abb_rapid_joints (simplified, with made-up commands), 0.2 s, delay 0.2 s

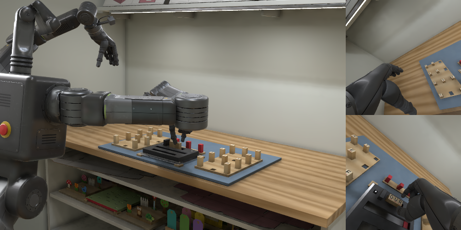R joints 100 72 -88 121 56 -75 67, 505 -326 73, 3 0 -100, 97 -24 3, 15, tips 15 26 124, 15 67 126, 7 45 66, -10 41 58, -22 40 54. L joints 130 17 -78 85 83 -100 67, 514 17 345, 0 0 -100, -100 0 0, 96, tips 15 12 123, 21 -106 124, 4 -106 125, -13 -107 122, -28 -104 102. Torso joints 184. Base. Camera -835 -1013 466, 87 46 -19, 47 -88 2
T_ROB_R: MoveAbsJ [99.5,71.7,-88.3,120.6,55.6,-74.6,67.5], v10, fine, tool0;
T_ROB_R: g_MoveTo 15.1;
T_ROB_R: Set_thumb [14.7,25.7,124.0];
T_ROB_R: Set_index [14.9,67.1,125.6];
T_ROB_R: Set_middle [6.9,44.6,65.9];
T_ROB_R: Set_ring [-9.6,40.6,58.3];
T_ROB_R: Set_little [-22.1,40.3,53.7];
T_ROB_L: MoveAbsJ [129.7,17.1,-77.7,85.2,82.8,-99.7,66.9], v10, fine, tool0;
T_ROB_L: g_MoveTo 96.0;
T_ROB_L: Set_thumb [15.1,12.0,123.1];
T_ROB_L: Set_index [21.1,-105.7,124.2];
T_ROB_L: Set_middle [4.0,-106.2,125.3];
T_ROB_L: Set_ring [-12.5,-106.9,121.5];
T_ROB_L: Set_little [-28.1,-104.4,102.2];
Set_torso [184.4];
Set_base [0.0,0.0,0.0];

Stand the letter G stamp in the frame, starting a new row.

T_ROB_R: MoveAbsJ [99.8,75.8,-86.0,112.3,61.1,-69.9,54.6], v300, fine, tool0;
T_ROB_R: g_MoveTo 15.6;
T_ROB_R: Set_thumb [14.9,25.1,124.0];
T_ROB_R: Set_index [14.7,67.8,125.6];
T_ROB_R: Set_middle [6.4,44.1,72.4];
T_ROB_R: Set_ring [-9.6,40.4,63.8];
T_ROB_R: Set_little [-20.9,38.8,59.6];
T_ROB_L: MoveAbsJ [129.7,17.0,-77.7,85.2,82.8,-99.7,66.9], v10, fine, tool0;
